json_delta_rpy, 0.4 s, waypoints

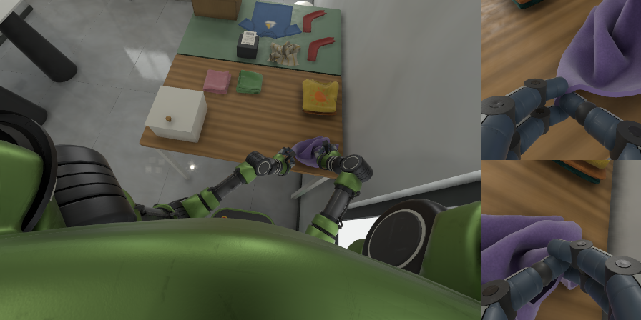R 490 -312 107, 77 -14 -63, 25 -84 49, 0, tips 0 -1 143, 12 -2 144, -12 5 147. L 451 -162 82, 74 -39 -55, -59 -76 -26, 0, tips 0 7 145, 12 -3 147, -12 2 146. Base. Camera 87 7 871, 35 5 -93, 15 -99 0

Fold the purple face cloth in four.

{"right": {"position": {"x": 2.0, "y": 10.5, "z": 16.1}, "rotation": {"roll": 12.3, "pitch": 0.0, "yaw": -9.5}, "thumb": {"thumb_x": 0.0, "thumb_y": 25.5, "thumb_z": -18.0}, "index": {"index_x": 0.0, "index_y": -17.6, "index_z": -10.9}, "middle": {"middle_x": 0.0, "middle_y": -26.2, "middle_z": -15.2}}, "left": {"position": {"x": 12.9, "y": 22.3, "z": 23.2}, "rotation": {"roll": 2.2, "pitch": -1.1, "yaw": -1.1}, "thumb": {"thumb_x": 0.0, "thumb_y": -29.7, "thumb_z": -19.8}, "index": {"index_x": 0.0, "index_y": 25.9, "index_z": -15.0}, "middle": {"middle_x": 0.0, "middle_y": 22.6, "middle_z": -14.8}}, "base": {"forward": -0.1, "left": 0.0, "turn_left": 0.0}}
